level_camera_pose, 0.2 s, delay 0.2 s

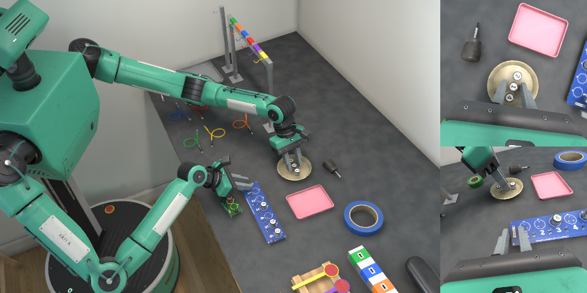R -36 1118 881, 74 62 26, 33 0 -94, 21. L 127 1117 946, 17 94 -30, -88 1 -48, 30. Camera 1146, -8 73 68, 99 11 0
R491780470574562526533500406021 L532779487517594470412501452030

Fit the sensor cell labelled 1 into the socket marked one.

R491779470574562526533500406000 L532779487517594470412501452000
